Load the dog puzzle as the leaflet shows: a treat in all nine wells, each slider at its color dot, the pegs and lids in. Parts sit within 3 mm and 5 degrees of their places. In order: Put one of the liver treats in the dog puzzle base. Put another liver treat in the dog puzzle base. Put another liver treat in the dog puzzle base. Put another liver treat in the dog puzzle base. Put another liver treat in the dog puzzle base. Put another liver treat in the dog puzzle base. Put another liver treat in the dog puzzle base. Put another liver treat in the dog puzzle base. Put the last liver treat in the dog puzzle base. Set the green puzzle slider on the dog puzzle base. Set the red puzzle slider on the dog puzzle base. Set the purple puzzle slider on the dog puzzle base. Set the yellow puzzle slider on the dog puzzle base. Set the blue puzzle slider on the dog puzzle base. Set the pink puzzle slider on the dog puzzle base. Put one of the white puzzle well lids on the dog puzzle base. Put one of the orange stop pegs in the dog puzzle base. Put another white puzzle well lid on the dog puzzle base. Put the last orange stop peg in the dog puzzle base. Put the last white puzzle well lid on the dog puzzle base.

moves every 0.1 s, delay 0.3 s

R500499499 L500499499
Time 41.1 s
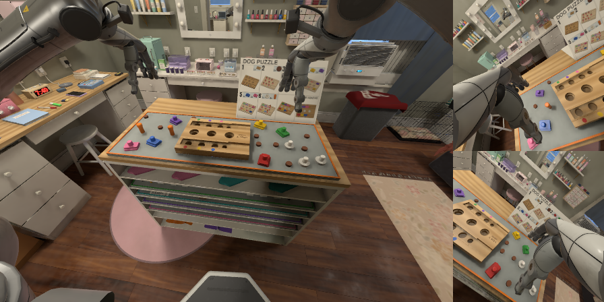C545 R544550348500600500505500600104t509490633i525612635m507613635r489613631e623528302 L438548371500600500495500400104t509510633i525388635m506387635r489387631e371541302

hold
Lr499511501
Lr499545493
Li501500500r500563468
Lr501553444
Lr502524450
Lr501505473
Lr500500492
Lr500500497
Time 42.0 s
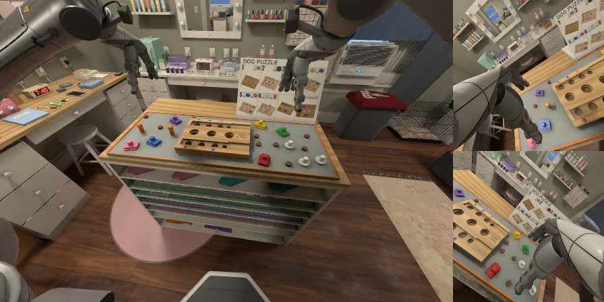C545 R544550348500600500505500600104t509490633i525612635m507613635r489613631e623528302 L438548371500600500495500400104t509510633i526388635m506387635r488452599e371541302

Lr500500499
Rr500489501
Rr499455493
Ri501500500r499437468
Rr500447443
Rr500476450
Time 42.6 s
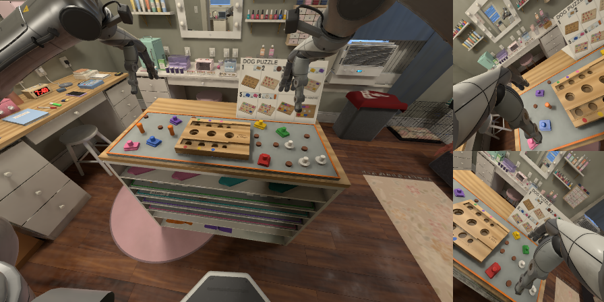C545 R544550348500600500505500600104t509490633i525612635m507613635r489611632e623528302 L438548371500600500495500400104t509510633i526388635m506387635r489457572e371541302

hold
Rr501500492
Rt500502501i500499500 Lt500498501i500501500
R501500499t501506501i500496501m500496500r501500499 Lt501494501i500504501m500504500
R500501499t501509501i500493500m500493500e502498498 L500501499t501491501i500507501m500507500
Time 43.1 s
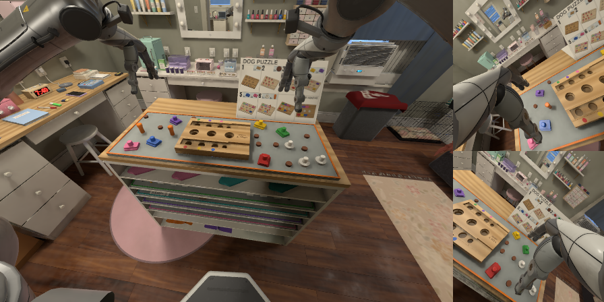C545 R544550348500600500505500600104t509490633i526612635m507613635r488543574e623528302 L438548371500600500495500400104t509510633i526388635m506387635r489457572e371541302

R500503500t502510500i500491500m500490500e502496497 L499504501t502490500i500510500m500510500
R499506502t501507500i500490500m500489500e502496497 L498506503t501493500i500511500m500511500
R499510504i500490500m500489500 L496510506500501500500i500509499m500511500
R498513506t500502499i500489500m500489500 L495514509500502500500t500498499i500509500m500511500
R498519508501499500500t501506500i500489500m500489500 L492520512501503500500t501494500i500510500m500511500
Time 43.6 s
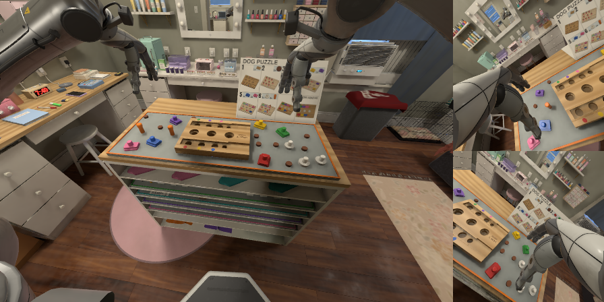C545 R544551348500600500505500600090t510499635i526604636m506606635r489543572e623527302 L438549371500600500495500400090t510501635i526396636m506394635r489457572e371542302

R497524511501498500500t501509500i500489500m500489500 L491525515501505500500t501491500i500511500m500511500
R496529513501497500500t502510500i500489500m500489500 L489530517501507500500t502490500i500511500m500511500
R495532514t502510500i500489500m500489500 L488532519501508500500t502490500i500511500m500511500
R496535515501498501500t502510500i500495500m500495500 L487533519501508499500t502490500i500505500m500505500
R496535515501497501500t502510500i500496500m500495500 L487533520502507499500t502490500i500505500m500505500
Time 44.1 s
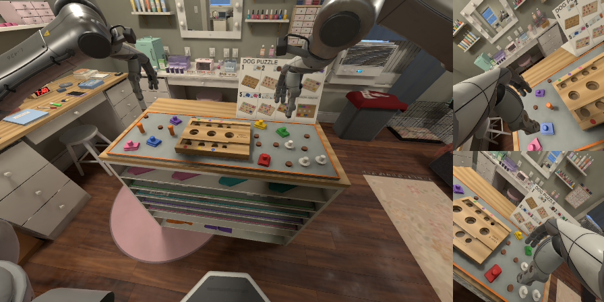C545 R543559352501600500503500600064t511507634i526587636m506588635r489543572e623530303 L435558377500600500490500400064t511493634i526412636m506412635r489457572e370547301

R496534515502497500500t500499500m500499500 L488533520502507500500t500499500i500501500m500501500
R495534515502497500500t500504499i500495499m500495499r500500499 L488534519502508500500t500496499i500506499m500505499r500500499
R495534516501497501500t500501500i500499500m500499500r500500499 L488534520502508500500t500499500i500501500m500501500r501500500
R495535516501497501500t501505500r500501500 L488533520501508499500t501495500r501500500
R497534515502497500500t501504500r500500501 L488533519501508499500t500499500i500499500m501500500r500500501
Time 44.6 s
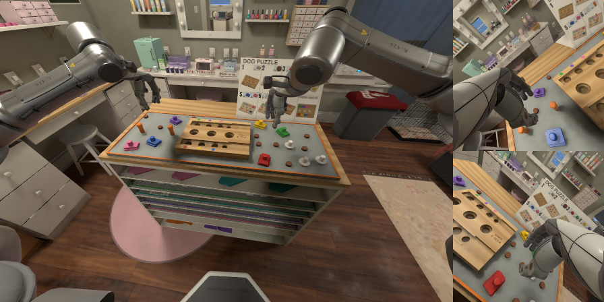C545 R541577361501600501499499600040t514521634i526577636m506577635r489543572e623540306 L428576388500600501476501403040t514479634i526423636m506423635r489457572e368557299

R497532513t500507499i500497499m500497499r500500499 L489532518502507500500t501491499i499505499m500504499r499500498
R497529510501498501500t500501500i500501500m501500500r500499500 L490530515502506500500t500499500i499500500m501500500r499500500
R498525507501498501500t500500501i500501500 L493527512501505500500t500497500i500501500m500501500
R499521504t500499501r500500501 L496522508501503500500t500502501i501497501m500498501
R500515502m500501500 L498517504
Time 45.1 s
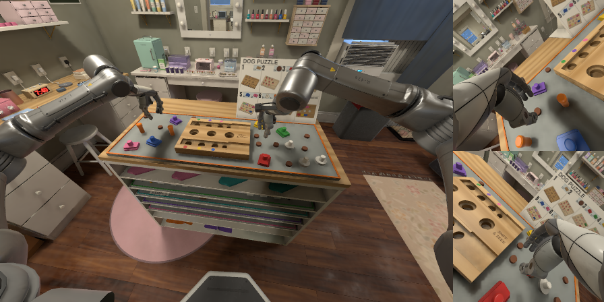C545 R538596369500600503493497600033t514525634i526575635m506575635r489544571e621551308 L421594399501600503462503407034t514475634i525426635m507425635r489457571e369566299

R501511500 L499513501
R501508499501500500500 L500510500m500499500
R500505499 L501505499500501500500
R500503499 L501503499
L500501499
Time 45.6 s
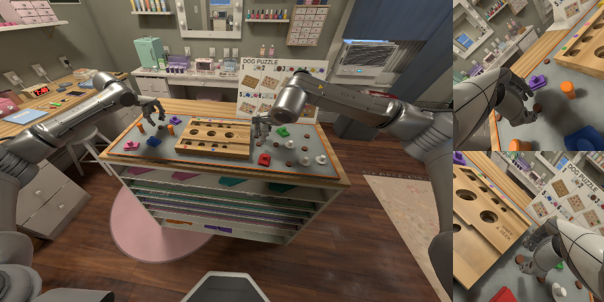C545 R537606372500600503492497600034t514526634i526576635m507576635r489543572e620557309 L419606403502600503458504409033t514474634i526424636m507425636r489457571e371572300

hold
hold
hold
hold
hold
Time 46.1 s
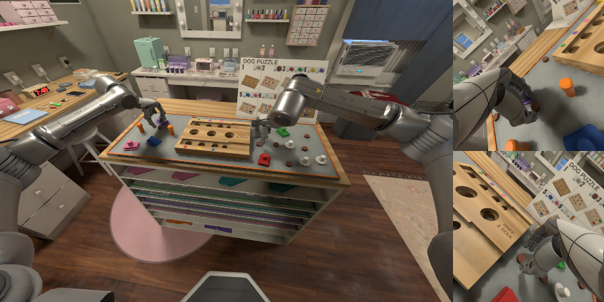C545 R537608372500600504492496600034t514526635i526576635m507576635r489543572e620558309 L419608403502600503457504410034t514474635i526424636m507424635r489457571e371573300

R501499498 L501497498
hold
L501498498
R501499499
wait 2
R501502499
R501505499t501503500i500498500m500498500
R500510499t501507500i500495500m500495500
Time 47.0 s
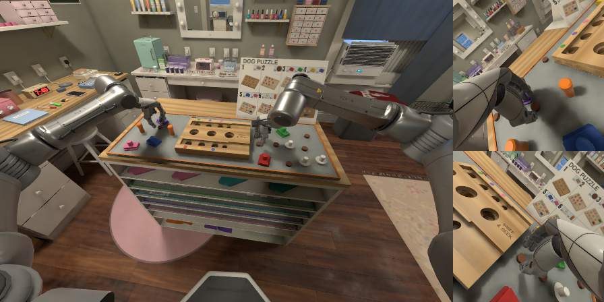C545 R537608372500600504492496600034t514526635i526576635m507576635r489543572e620558309 L419608403502600503457504410034t514474635i526424636m507424635r489457571e371573299

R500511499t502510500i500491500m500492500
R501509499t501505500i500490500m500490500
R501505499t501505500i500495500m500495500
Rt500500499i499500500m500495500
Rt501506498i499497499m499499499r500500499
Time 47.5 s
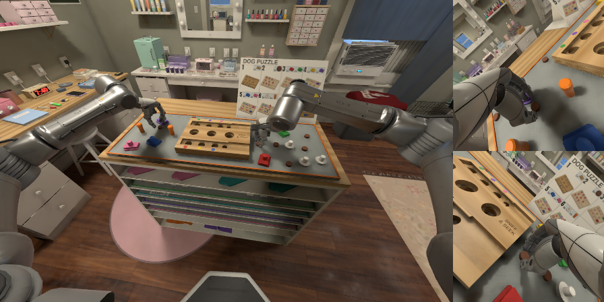C545 R537612372500600504492496600020t516533635i526569636m507570635r489543572e620560308 L419608403502600503457504410034t514474635i526424636m507424635r489457571e371573299

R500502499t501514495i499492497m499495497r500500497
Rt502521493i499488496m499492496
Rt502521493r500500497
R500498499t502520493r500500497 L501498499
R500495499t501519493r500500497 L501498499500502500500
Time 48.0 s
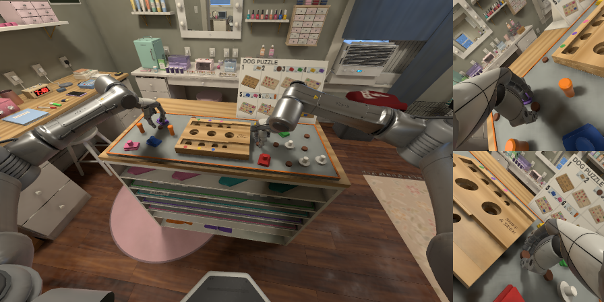C545 R537613372500600504492496600015t516535634i526567635m506566634r489543570e620560309 L419608403502600503457504410034t514474635i526424636m507424635r489457571e371573300

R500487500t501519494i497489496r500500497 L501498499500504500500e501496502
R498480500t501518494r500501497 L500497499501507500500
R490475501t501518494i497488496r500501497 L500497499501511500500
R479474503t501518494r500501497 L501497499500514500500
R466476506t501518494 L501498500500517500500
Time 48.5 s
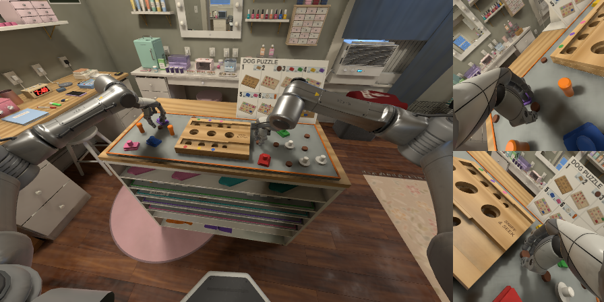C545 R537610372500600504492496600013t516537633i526567635m506565634r489543565e620559308 L419608403502600503453504412034t514474635i526424636m507424635r489457571e370572299

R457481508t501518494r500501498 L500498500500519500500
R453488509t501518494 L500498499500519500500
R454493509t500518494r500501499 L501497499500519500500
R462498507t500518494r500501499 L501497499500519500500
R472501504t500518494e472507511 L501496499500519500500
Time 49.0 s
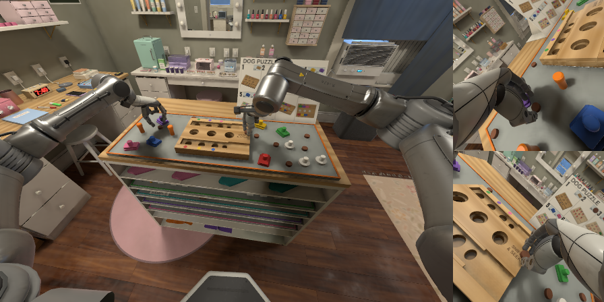C545 R521598375500600503492497600013t516537634i526567635m506565634r489545561e609553317 L419607403503600503430504429034t514474635i526424636m507424635r489457571e372570302

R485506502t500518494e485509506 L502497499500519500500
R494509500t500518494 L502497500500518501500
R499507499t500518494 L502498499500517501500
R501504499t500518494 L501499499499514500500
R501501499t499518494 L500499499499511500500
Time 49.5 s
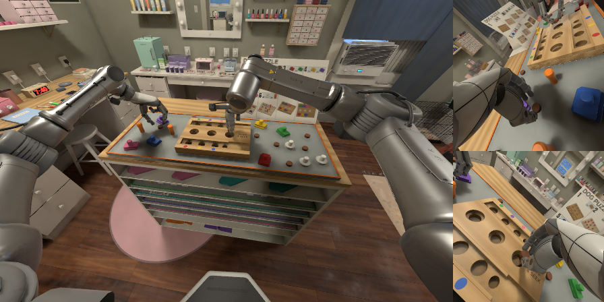C545 R506600378500600503492497600013t516537634i526567635m506565634r489546560e593554324 L419606403504600502410505457034t514474635i526424636m507424635r489457571e378569308

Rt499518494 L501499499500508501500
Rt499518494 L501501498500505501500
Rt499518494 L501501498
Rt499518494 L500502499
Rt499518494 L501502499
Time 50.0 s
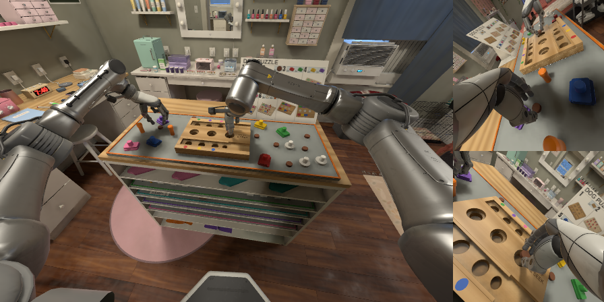C545 R506602378500600504492496600013t516537634i526567635m506565634r489546560e592555324 L419607403504600501403504478034t514474635i526424636m507424635r489457571e385568314

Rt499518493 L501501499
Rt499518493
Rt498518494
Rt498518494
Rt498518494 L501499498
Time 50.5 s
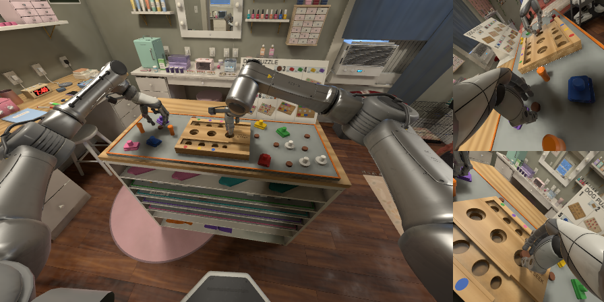C545 R506602378500600504492496600013t516537634i526567635m506565634r489546560e592555324 L419608403504600501402504478034t514474635i526424636m507424635r489457571e386568315

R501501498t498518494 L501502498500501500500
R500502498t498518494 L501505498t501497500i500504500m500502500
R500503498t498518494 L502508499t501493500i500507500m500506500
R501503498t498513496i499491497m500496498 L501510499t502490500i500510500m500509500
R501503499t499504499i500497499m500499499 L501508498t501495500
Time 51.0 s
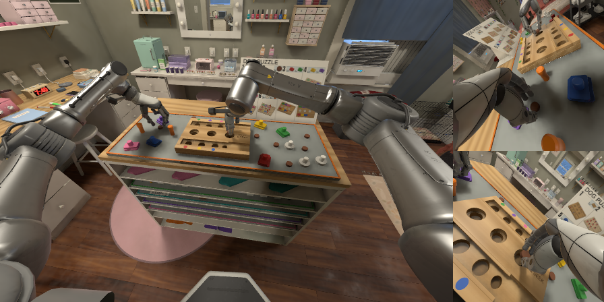C545 R506602378500600504492496600013t516537634i526567635m506565634r489546560e592555324 L419609403504600501402504479034t514474635i526424636m507424635r489457571e386568315

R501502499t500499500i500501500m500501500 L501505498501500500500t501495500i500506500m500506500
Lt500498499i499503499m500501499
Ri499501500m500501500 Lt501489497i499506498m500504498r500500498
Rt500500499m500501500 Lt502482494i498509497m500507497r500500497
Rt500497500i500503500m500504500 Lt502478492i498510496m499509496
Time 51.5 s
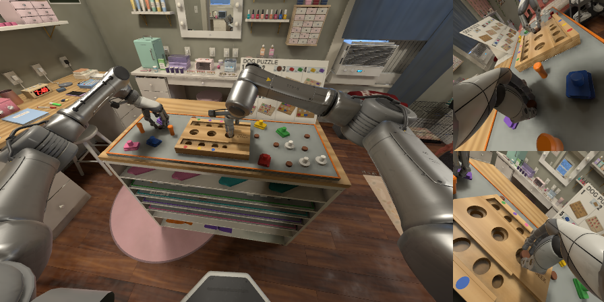C545 R506604378500600504492496600016t516535634i526568636m506566634r489546560e592556324 L419613404504600501402504479017t516467635i526434636m507433636r489457571e386571315

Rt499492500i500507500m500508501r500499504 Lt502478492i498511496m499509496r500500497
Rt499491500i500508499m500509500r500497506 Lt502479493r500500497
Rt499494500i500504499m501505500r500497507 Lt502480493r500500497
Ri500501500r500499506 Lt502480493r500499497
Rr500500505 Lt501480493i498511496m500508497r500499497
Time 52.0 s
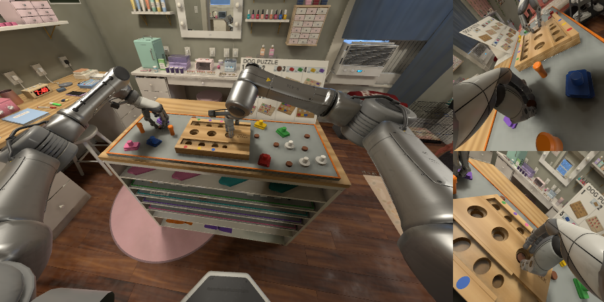C545 R506604378500600504492496600027t515529634i526574636m506572635r489545562e592556324 L419613404504600501402504479013t516464634i526435635m506434635r489457568e386571315

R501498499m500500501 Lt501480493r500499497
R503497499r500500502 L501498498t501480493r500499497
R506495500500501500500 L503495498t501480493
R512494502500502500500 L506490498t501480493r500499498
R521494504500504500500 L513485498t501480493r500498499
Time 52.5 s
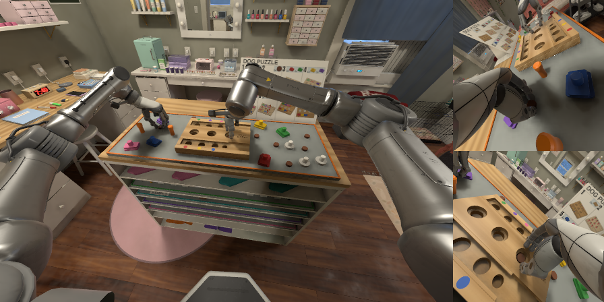C545 R506603378500600504492496600034t514525634i526576635m507576635r489543571e592556324 L419613404504600501402504479013t516464634i526435635m506434635r489455563e386571315

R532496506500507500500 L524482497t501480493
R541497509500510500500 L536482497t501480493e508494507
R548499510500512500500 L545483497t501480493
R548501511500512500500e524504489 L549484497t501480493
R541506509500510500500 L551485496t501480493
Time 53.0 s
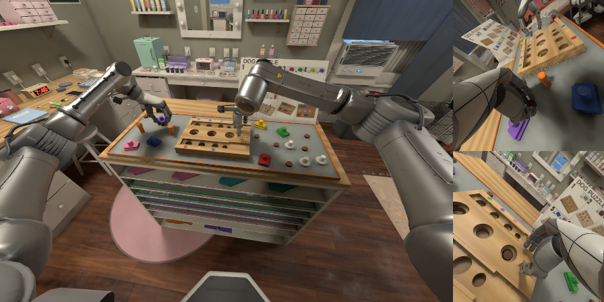C545 R516601381500600504500496600034t514525634i526576635m507576636r489543571e598554322 L426607403504600501402504479013t516464634i526435635m507434635r489453560e386569315

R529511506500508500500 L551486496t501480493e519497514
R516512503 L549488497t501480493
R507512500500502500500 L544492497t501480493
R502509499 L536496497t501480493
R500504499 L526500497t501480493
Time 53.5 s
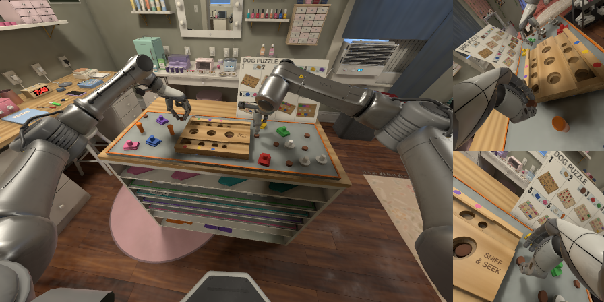C545 R536604385500600503517497598034t514525634i526576635m507576636r489543571e608555316 L452599402503600501402503479013t516464634i526435635m507434635r489453560e392568319

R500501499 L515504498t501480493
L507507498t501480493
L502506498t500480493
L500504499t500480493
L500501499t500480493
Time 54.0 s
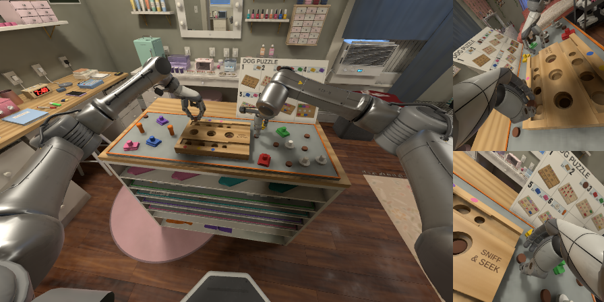C545 R537608386500600503518497598034t514525634i526576635m507576636r489543571e609557316 L466600401504600501402504479013t516464634i526435635m507434635r489453560e398568323

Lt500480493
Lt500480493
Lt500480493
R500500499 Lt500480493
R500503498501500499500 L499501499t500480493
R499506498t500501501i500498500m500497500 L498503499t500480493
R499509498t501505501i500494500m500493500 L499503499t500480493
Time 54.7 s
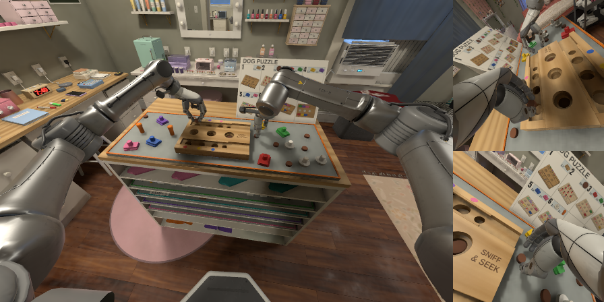C545 R537608386500600503518497598034t514525634i526576635m507576636r489543571e609557316 L466601401504600501402504479013t516464634i526435635m507434635r489453560e399570323

R500511499t501508500i500491500m500490500 L500502499t500487496i498507498m500505498
R501509499t502510500i500489500m500494500 L500502498t500497499i500502499m500501499
R501505499t501505500i500495500m500494500 L500501498t500501500i500499500m500499500
Rt501505500i500496500
Rt500506498i499497499m500496498 Li500499500m500499500
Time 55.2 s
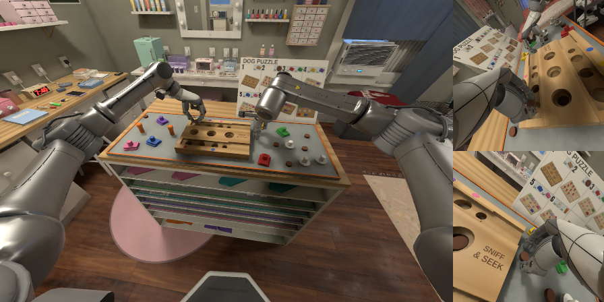C545 R537612385501600504518496598024t515529635i526571635m507569636r489543571e609559316 L466603401504600501402504479013t516464634i526435635m507434635r489453560e399570323

Rt501514495i498493497m499493496r500500497 Lt500500499i500499500m500499500
Rt502519493i498491496m499491495 Lt500503500i500496500m500496500
R500502500t502521493r500500497 Lt499508500i500491500m500492500r500502504
Rt502520493i499491497r500500497 Lt499508500i499491499m500492500r500503507
Rt501519494r500500497 Lt499505500i499495500m500496500r500503507
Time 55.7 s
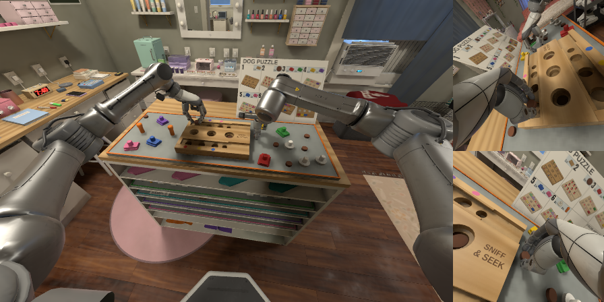C545 R537613386501600504518496598016t516532634i525565635m507564635r489543571e609560316 L466604401504600501402504479018t516466634i527433636m507432635r489453560e398571323

Rt501519494r500500497 Lr500501506
Rt501519494r500501497 Lr500500504
R500499499t501519494r500501497 L500497501
R500494499t501519494r500501497 L498495505
R500486499t501519494i498490497 L496494511500498500500r500500501
